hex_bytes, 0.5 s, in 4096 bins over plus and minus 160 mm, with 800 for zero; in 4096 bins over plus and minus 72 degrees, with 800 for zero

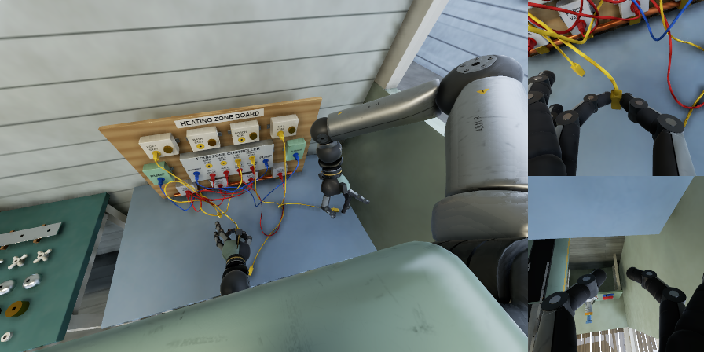R 268 589 276, 27 81 -52, 93 -8 36, 25, tips 0 -22 145, 23 102 129, 0 21 146, -23 103 129. L -105 673 232, -13 56 82, 97 25 -2, 6, tips 0 13 143, 23 -79 145, 0 -11 146, -23 -77 145. Base. Camera 775, 0 80 60, 100 0 0

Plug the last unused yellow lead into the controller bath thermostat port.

800800800800800800CD68008008008008008008008008008008008009437DB6A9774879CB3FFF800800800800800800800800800800800800800800800
